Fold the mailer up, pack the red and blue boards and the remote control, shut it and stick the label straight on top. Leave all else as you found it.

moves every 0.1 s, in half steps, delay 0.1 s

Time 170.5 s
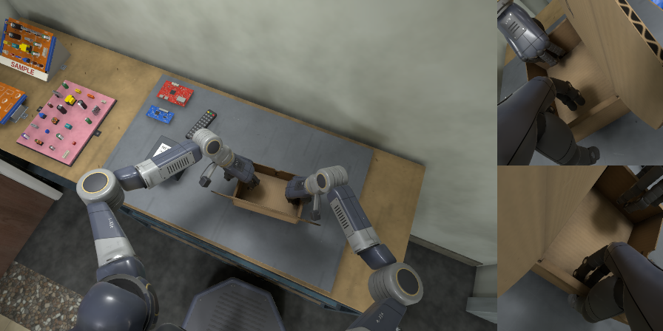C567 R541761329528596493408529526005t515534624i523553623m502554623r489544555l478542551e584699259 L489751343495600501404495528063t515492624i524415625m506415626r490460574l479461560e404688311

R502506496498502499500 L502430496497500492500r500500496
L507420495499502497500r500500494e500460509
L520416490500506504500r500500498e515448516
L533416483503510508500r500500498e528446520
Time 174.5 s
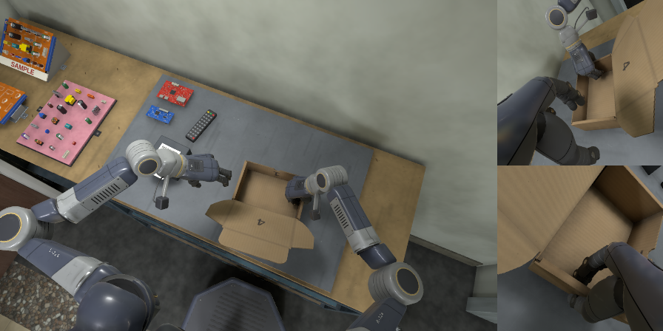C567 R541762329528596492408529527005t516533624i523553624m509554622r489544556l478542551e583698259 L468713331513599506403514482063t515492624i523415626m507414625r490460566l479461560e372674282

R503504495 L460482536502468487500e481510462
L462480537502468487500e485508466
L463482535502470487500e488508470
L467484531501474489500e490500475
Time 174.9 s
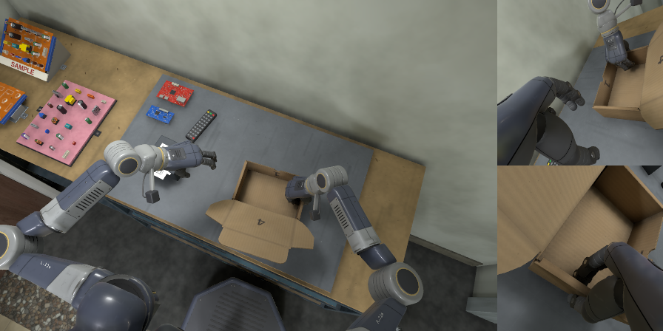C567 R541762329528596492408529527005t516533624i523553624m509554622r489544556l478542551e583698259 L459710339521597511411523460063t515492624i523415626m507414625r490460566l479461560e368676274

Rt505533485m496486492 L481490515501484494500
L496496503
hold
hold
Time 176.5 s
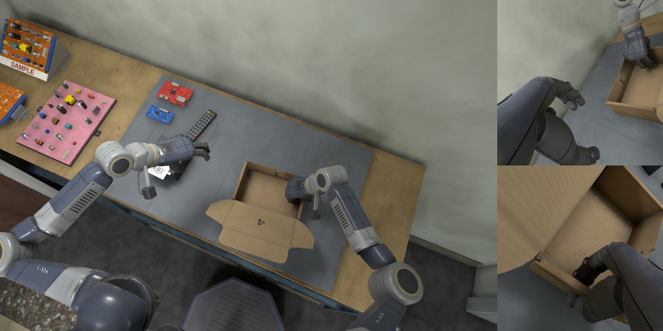C567 R541761329528596492408529526005t516533624i523553624m505553622r489544556l478542551e583698259 L457708342523597512415526454063t515492624i523415626m507414625r490460566l479461560e367676272

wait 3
Rt503524491i498492497m500491495
Rt501507498i499498499m500497499
Rt500499500i500501500m500501500
Rt500498500i500502500m500503500
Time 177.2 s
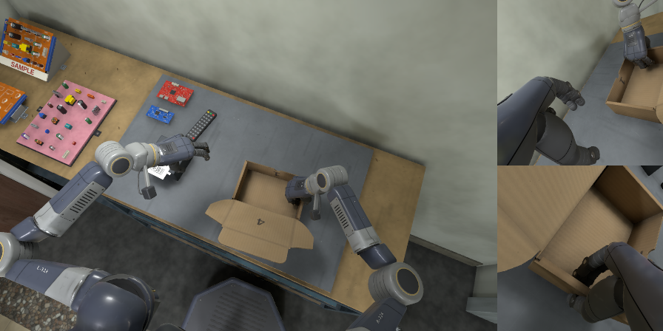C567 R541761329528596492408529527006t517532624i524554624m506553622r489543556l478542551e584698259 L457708342523597512415526454063t515492624i523415626m507414625r490460566l479461560e367676272

Rt500497500i500503500m500504500
Rt500497499i500506500m500505500
Rt499488500i501517501m500514502r500498504l500500503
Rt499483500i500524501m500522502r500499504l501498505
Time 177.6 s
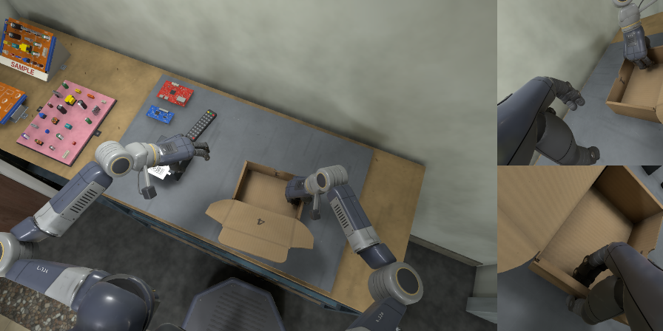C567 R541761329528596492408529527015t517529624i524558624m506558622r489543556l478542551e583698259 L457708342523597512415526454063t515492624i523415626m507414625r490460566l479461560e367676272

Rt499486501i500519501m500519502r500498507l500499503
Rl501498505
Rr500499504l501498503
Rl501499503
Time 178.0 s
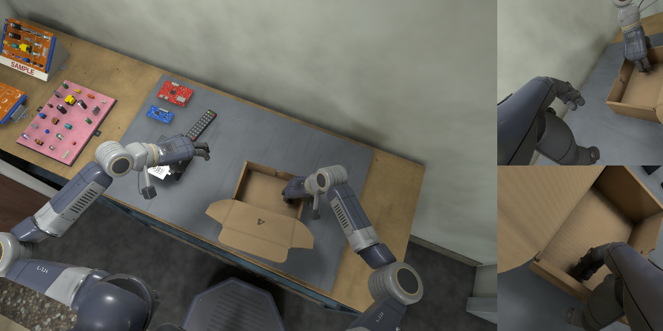C567 R541761329528596492408529527051t515513624i524580625m506579625r490541563l478540557e583698259 L457708342523597512415526454063t515492624i523415626m507414625r490460566l479461560e367676272

Rm501501500r500500502l500500502
hold
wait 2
R502498496501500503500
R503494495503500508500
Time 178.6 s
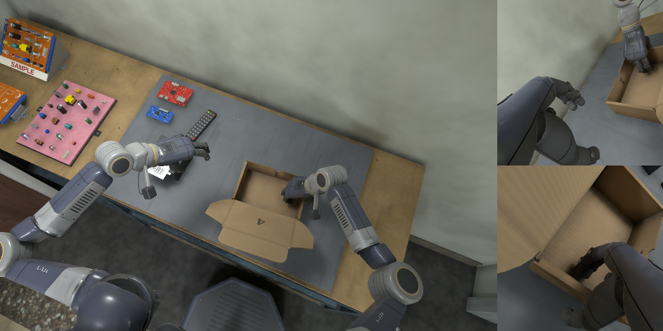C567 R541761329527596492408528527052t515513625i524580625m507580625r490541566l478539560e584699259 L457708342523597512415526454063t515492624i523415626m507414625r490460566l479461560e367676272

R504488495506502516500
R504482495506502521500
R504480495505502518500
R504488497504500511500
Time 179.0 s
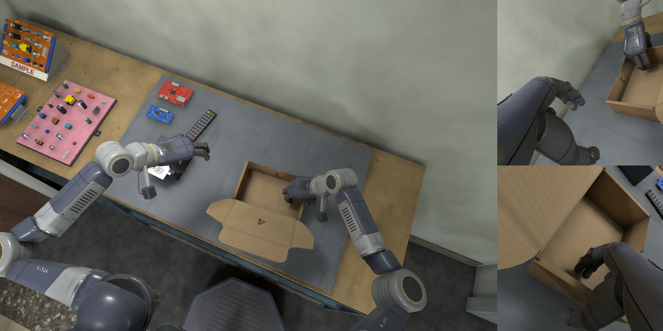C567 R541758328515599495406516529052t515513625i524580625m507580625r490541566l478539560e586701255 L457708342523597512415526454063t515492624i523415626m507414625r490460566l479461560e367676272

R501492498502500505500
R502482496503500508500
R502466496504500515500
R502454496504500515500
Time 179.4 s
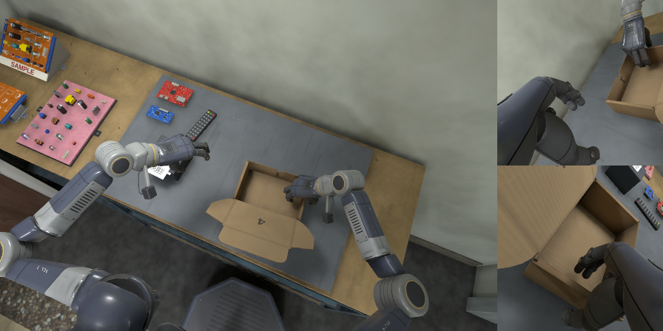C567 R541754328507600498405508529052t515513625i524580625m507580625r490541566l478539560e588702252 L457708342523597512415526454063t515492624i523415626m507414625r490460566l479461560e367676272

R504444495505502513500e514486494
R509430495502504510500
R515424496502508505500
R528432493503518504500
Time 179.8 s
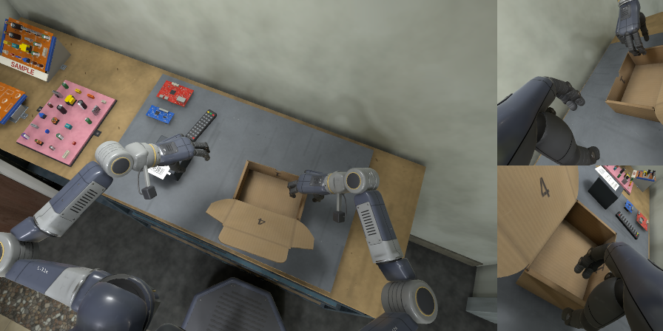C567 R542740328500600500405500532052t515513625i524580625m507580625r490541566l478539560e592698250 L457708342523597512415526454063t515492624i523415626m507414625r490460566l479461560e367676272

R545444489502528505500
R551454487504532506500e532490458
R553458488505534504500
R553460488503534504500
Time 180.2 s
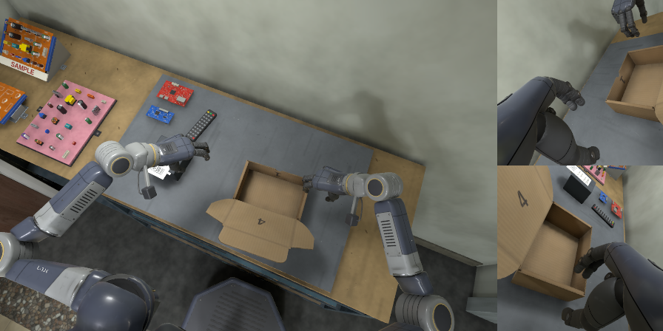C567 R553729326497600503415496553052t515513625i524580625m507580625r490541566l478539560e598696241 L457708342523597512415526454063t515492624i523415626m507414625r490460566l479461560e367676272

R551460487502534505500
R545462489502532505500
R540468491503526504500
R523482493502514501500
